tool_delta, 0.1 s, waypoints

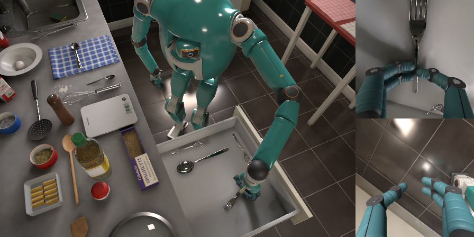R -169 1505 1267, -2 97 22, 87 13 -47, 30, tips 0 -24 146, 12 22 147, -12 22 147. L 282 1063 317, 2 100 0, -66 1 75, 2, tips 0 11 128, 12 -8 130, -12 -8 130. Base. Camera 1832, 0 84 54, 100 0 0

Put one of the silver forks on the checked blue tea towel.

R500500500500500500501t500500500i500500500m500500500 L500500480500500501498t500499500i500501500m500502498 B500500500
